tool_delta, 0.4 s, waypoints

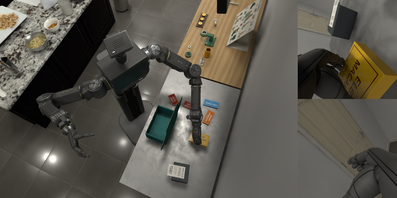R -357 925 216, 97 20 -16, -19 15 -97, 81, tips 13 -10 103, 18 89 104, 3 90 105, -11 90 102, -24 88 86. L 232 1479 382, 42 88 -22, 39 4 92, 81, tips 13 9 104, 18 -88 104, 3 -86 105, -10 -81 102, -22 -79 90. Base. Camera 1549, -8 90 43, 100 9 0

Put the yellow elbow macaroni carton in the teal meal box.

R500500500 L494499489500500500487t498484503i500508502m500508500r500500500l499497499 B500500500
